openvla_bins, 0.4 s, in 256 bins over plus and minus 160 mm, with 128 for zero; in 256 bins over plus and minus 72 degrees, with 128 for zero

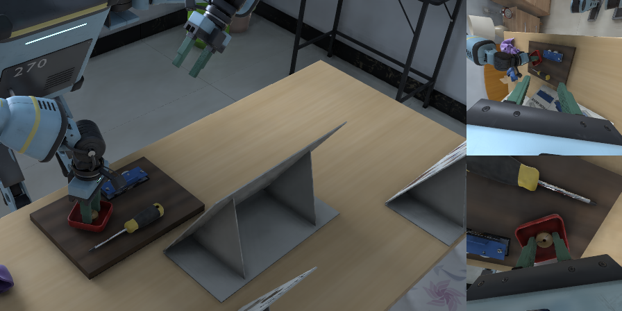R -331 132 1503, -9 78 62, -27 58 -77, 33. L -112 -212 1543, -54 84 7, 54 28 79, 55. Base. Camera 1895, 8 -77 -63

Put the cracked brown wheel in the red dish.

128 128 128 128 128 128 112 128 128 128 128 128 128 128 128 128 128
